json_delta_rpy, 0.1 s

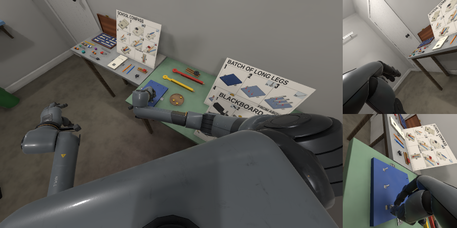R 566 -38 47, 2 -37 -93, 100 -5 4, 0, tips 25 41 123, 25 58 124, 6 34 83, -12 31 78. L 499 384 176, 39 15 -91, -89 -19 -42, 96, tips 17 13 122, 29 -106 123, 6 -107 125, -18 -107 121. Base. Head -18 63. Camera 110 -19 677, 44 -14 -89, -31 -95 0

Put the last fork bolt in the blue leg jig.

{"right": {"position": {"x": 0.1, "y": -0.1, "z": -3.3}, "rotation": {"roll": -0.2, "pitch": 0.1, "yaw": 0.0}}}
